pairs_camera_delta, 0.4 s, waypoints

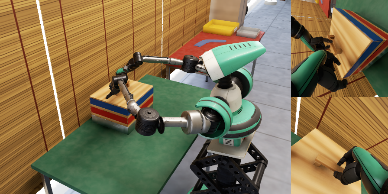R -148 -79 1805, -3 85 53, -86 -29 42, 7, tips 15 31 124, 15 61 125, 7 45 63, -10 42 56, -22 42 51. L -201 -10 1655, -63 53 57, -43 37 -82, 29, tips 15 -16 124, 15 -78 125, 7 -43 74, -10 -40 66, -22 -39 59. Base. Camera 1095, -1 -86 -51

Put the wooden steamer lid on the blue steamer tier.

R: position x=+1 y=+2 z=+0 rotation rx=-0.5 ry=+0.4 rz=+0.3 grip=-7 thumb thumb_x=+6 thumb_y=+40 thumb_z=-21 index index_x=+8 index_y=-38 index_z=-22 middle middle_x=+0 middle_y=-1 middle_z=+0 ring ring_x=+0 ring_y=+0 ring_z=+0 little little_x=+1 little_y=-1 little_z=+0 | L: position x=+1 y=-1 z=+0 grip=+1 thumb thumb_x=+1 thumb_y=+1 thumb_z=+0 index index_x=+0 index_y=-1 index_z=+0 middle middle_x=+0 middle_y=+0 middle_z=-1 ring ring_x=+0 ring_y=+0 ring_z=+0 little little_x=+0 little_y=+0 little_z=+0 | base forward=+0 left=+0 turn_left=+0.1
